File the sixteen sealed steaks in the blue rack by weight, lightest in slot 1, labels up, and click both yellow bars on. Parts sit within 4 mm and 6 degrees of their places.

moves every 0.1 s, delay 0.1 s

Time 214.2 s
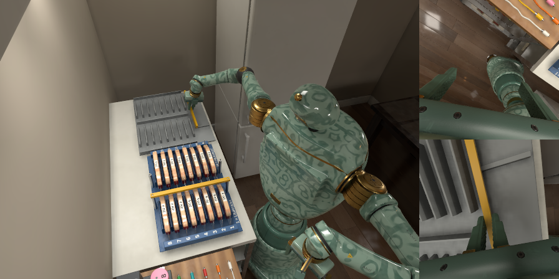C546 R468775580474596511594522526012e545696549 L572724325500600500442500581110e639680298

R504499501497500512500e526516499
R504500501497500511500e522517498
R504500501497500511500e520516497
R504499501497500511500e522516495
R504499501497500511500
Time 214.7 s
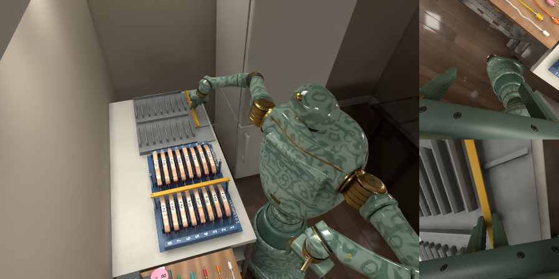C546 R470776580454589505587544524012e558704549 L572724325500600500442500581110e639680298

R504500501497500511500
R504500501497500512500
R504499501497500511500
R504499501497500510500
R503500501498500509500
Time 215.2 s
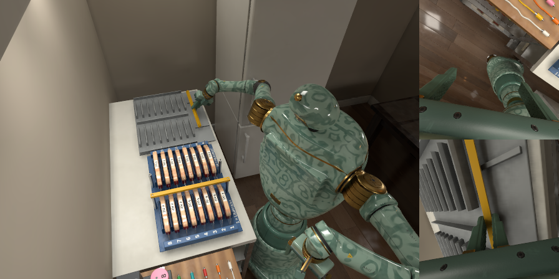C546 R472775580436577500575562521012e568714546 L572724325500600500442500581110e639680298

R503501500498500507500e507506496
R503501501499500505500
R503502501500500503510e503498500
hold
hold
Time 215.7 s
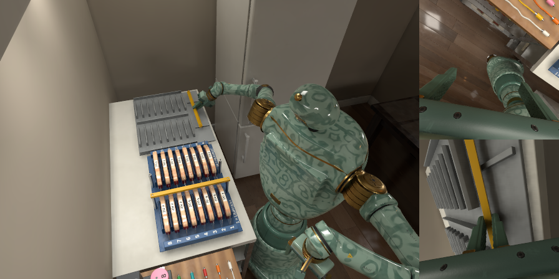C546 R474776581427569498567572519020e571718543 L572724325500600500442500581110e639680298

R500500500
R501499500
R505495500e505486503
R509490500e507476506
R506486500500500499500
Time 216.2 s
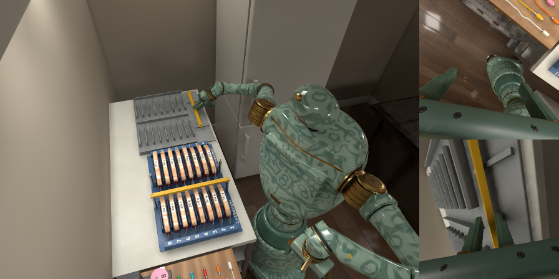C546 R475775581427569498567572519022e572715544 L572724325500600500442500581110e639680298

R499485501500500498508
R492488501500499494500
R487492499500499488500
R488495495501499485500
R492497489501498483500
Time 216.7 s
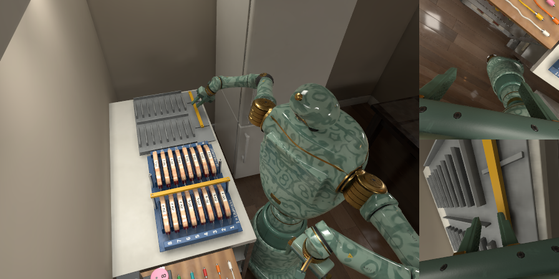C546 R473769581435576498574564520030e567702548 L572724325500600500442500581110e639680298

R495499485501498482500
R497501484501499483500
R498501484501499483500
R498501483501498482500
R498501483501498482500
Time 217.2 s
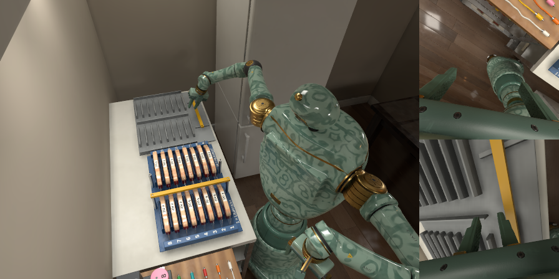C546 R470768573463593498590537523030e551685550 L572724325500600500442500581110e639680298

R499500484501499483500
R499500484501499483500
R498500484501498484500
R497499482500499489500
R495499481500500494500
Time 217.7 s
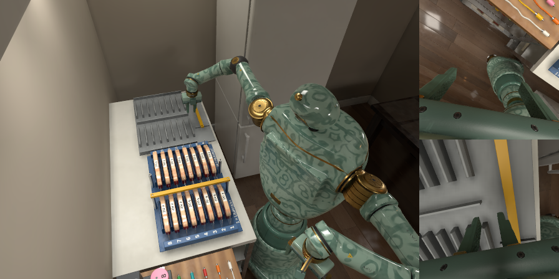C546 R470769564494600500596505527030e533678546 L572724325500600500442500581110e639680298

R495499483
R495499486
R498499492
hold
R500499500
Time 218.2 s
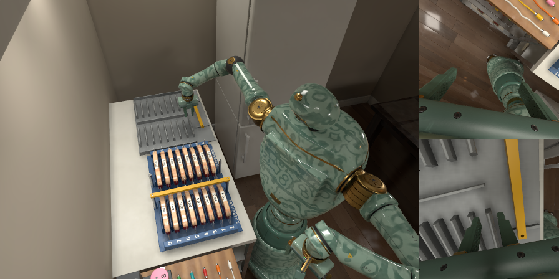C546 R467769556500600501596500527030e529678545 L572724325500600500442500581110e639680298

hold
R500500502
R502500508
R506501517
R511502531
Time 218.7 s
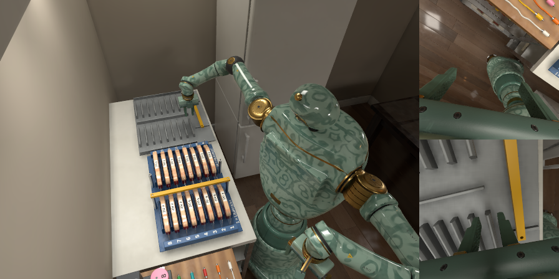C546 R468769558500600500596500527030e529678545 L572724325500600500442500581110e639680298

R514504542e502509502
R515504545e499512502
R514503542500499499500e498513500
R510502530
R506501518
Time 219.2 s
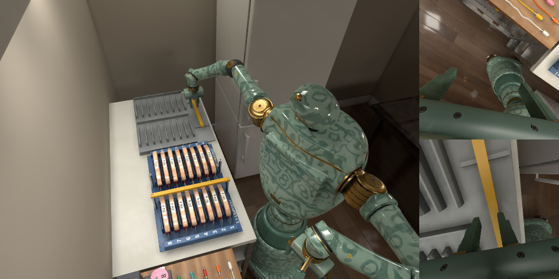C546 R475771580500600500596500527030e529683546 L572724325500600500442500581110e639680298

R503500509
hold
hold
hold
hold
R500505500
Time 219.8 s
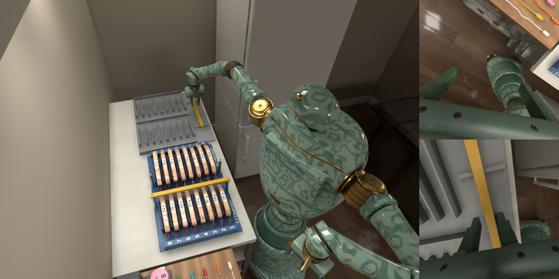C546 R476771584501600500596499528030e528685545 L572724325500600500442500581110e639680298

R500511500
R500515499
R500516500501500501500
R500512500
R500507500
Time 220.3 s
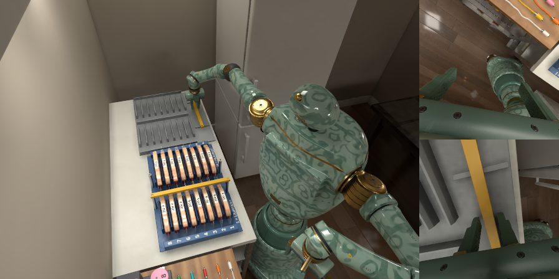C546 R476778583500600501596500528030e526688545 L572724325500600500442500581110e639680298

R500503500
hold
R501500500
R501500500500500500470
hold
hold
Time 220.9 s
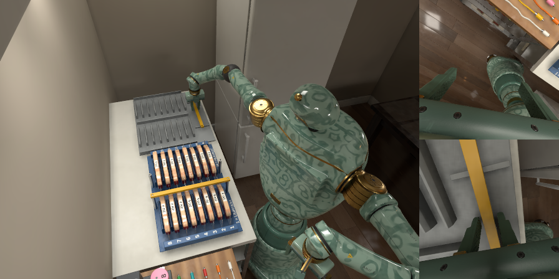C546 R476779583500600501596500528018e526689545 L572724325500600500442500581110e639680298

hold
R500498500
R500491501
R501481500
R501466497
R501455491
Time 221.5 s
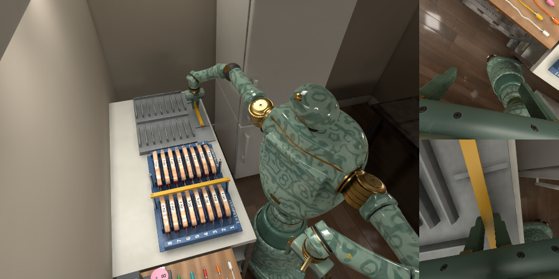C546 R475775583500600501596500528017e527686545 L572724325500600500442500581110e639680298

R500455478499498500500
R498462465499495500500e521472500
R497472455499489499500e518478499
R497480450499484499500
R498487449499482500500
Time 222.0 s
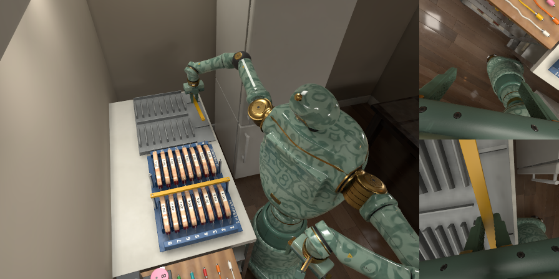C546 R475754569500600501593500536017e538671546 L572724325500600500442500581110e638680298

R498492450499482500500
R497495450499482500500
R497497449499481500500
R497498449499481500500e495500499
R498499450499481500500
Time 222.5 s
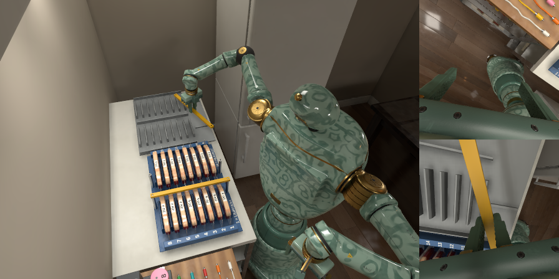C546 R474750541500600501575499566017e540664544 L572724325500600500442500581110e638680298

R498500450499481499500
R497500451499481499500
R497500451499482500500
R497500451500482500500
R498499451500481500500e477513496
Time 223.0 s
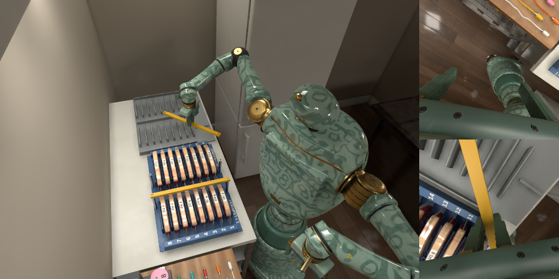C546 R473750514500600500547499588017e532665543 L572724325500600500442500581110e639680298

R497499450499481500500
R497500451499481500500
R497500451499481500500
R497500451499482500500
R497500451500482500500
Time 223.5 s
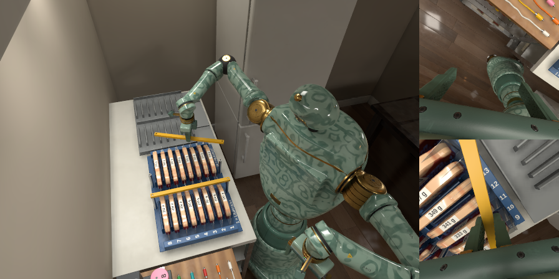C546 R472750486501600500512500599017e517674539 L572724325500600500442500581110e638680298

R497500450500482500500
R497500450500482500500
R497500452499485500500e468546469
R498501455499490500500
R499502467500495501500
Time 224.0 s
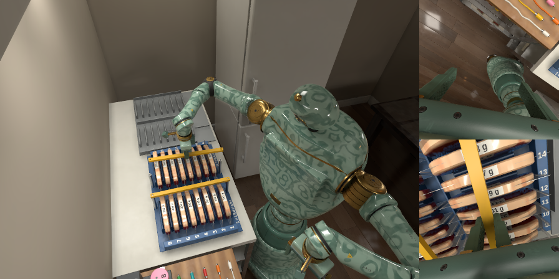C546 R471750459501600500479500598017e498698525 L572724325500600500442500581110e638680298

R500504481500498500500
R500502492
hold
hold
hold
